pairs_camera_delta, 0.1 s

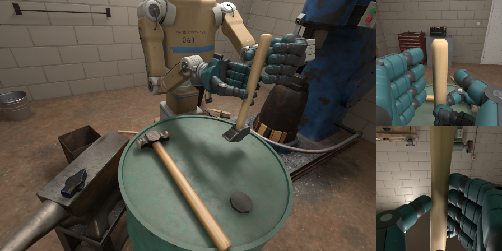R 184 -110 590, 64 49 -58, 76 -32 56, 25, tips 0 -26 179, 43 25 183, 14 25 183, -14 25 183, -43 25 183. L 211 -187 529, -78 31 -54, -62 -51 60, 51, tips 0 40 180, 43 -37 183, 14 -37 183, -14 -37 183, -43 -37 183. Camera 647, 9 -81 -58

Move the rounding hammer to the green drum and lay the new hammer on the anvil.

R: position x=+0 y=-2 z=-1 rotation rx=-0.1 ry=+0.1 rz=-0.1 grip=-15 thumb thumb_x=+0 thumb_y=+23 thumb_z=-9 index index_x=+0 index_y=-12 index_z=-3 middle middle_x=+0 middle_y=-12 middle_z=-3 ring ring_x=+0 ring_y=-11 ring_z=-3 little little_x=+0 little_y=-11 little_z=-3 | L: position x=-1 y=-1 z=+1 grip=+1 thumb thumb_x=+0 thumb_y=+1 thumb_z=+0 index index_x=+0 index_y=+0 index_z=+0 middle middle_x=+0 middle_y=+0 middle_z=+0 ring ring_x=+0 ring_y=+0 ring_z=+0 little little_x=+0 little_y=+0 little_z=+0
